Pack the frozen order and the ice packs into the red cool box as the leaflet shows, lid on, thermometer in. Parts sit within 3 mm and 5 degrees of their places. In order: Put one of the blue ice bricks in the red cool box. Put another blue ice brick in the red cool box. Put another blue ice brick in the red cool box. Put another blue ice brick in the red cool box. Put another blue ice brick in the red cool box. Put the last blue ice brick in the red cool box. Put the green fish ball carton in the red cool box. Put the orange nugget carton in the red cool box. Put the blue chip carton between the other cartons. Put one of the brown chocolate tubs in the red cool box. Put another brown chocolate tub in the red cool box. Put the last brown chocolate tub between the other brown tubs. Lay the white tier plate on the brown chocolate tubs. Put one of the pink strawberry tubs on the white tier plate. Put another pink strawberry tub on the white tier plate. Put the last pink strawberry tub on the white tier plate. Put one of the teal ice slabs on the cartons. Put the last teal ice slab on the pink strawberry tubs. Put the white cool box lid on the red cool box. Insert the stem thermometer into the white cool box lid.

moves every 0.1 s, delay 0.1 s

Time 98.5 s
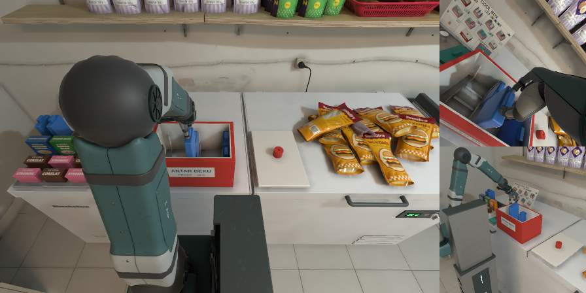C548 R470642396500600500503500600022t516520624i517569626m507545563e471535297 E410548

hold
hold
hold
R500508500
R500520500
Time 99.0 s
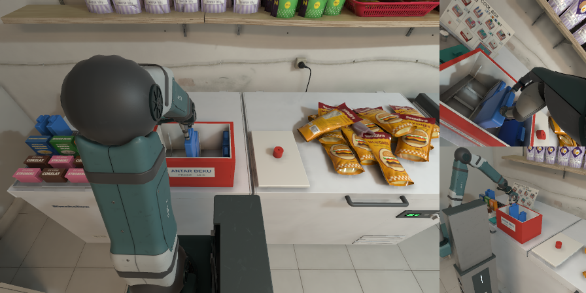C548 R470643396500600500503500600022t516520624i517569626m507545563e471536297 E410548

R500532500
R500539500
R500540500t503524494
R500536500
R500526499
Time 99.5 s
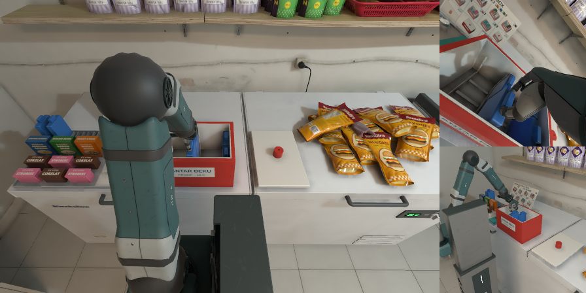C548 R470662396500600500503500600022t516520624i517569626m507545563e471540310 E410548

R500517499
R500512499
R500511499
R500506500
hold
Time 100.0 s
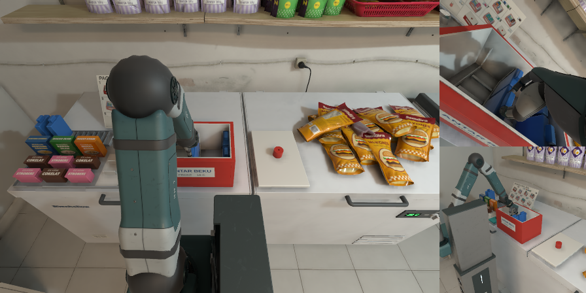C548 R470671396500600501503499600022t517520624i517569626m507545563e471545318 E410548

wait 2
R500502500t501513498i500488497
Rt500501500i500500501
Rt500498500i500502500
Rt501496500i501504500
Rt500491500i500512500m500499503
Rt500490500i500514500m500499506
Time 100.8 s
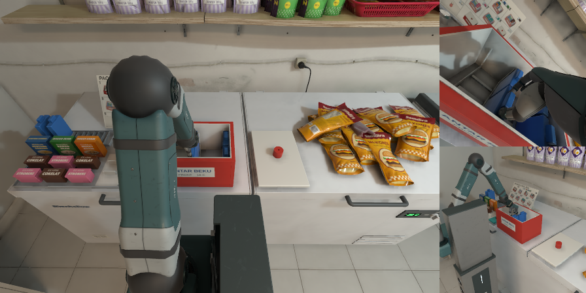C548 R470671396500600501503499600026t516517624i517571625m507545563e471545318 E410548

Rt499491499i499515499m500500507
Rt499499500i499511499m500500506
Rt499502500i499506499m500500506
Rt499503500i499501500
R500501499t499508500i500492501m500500502
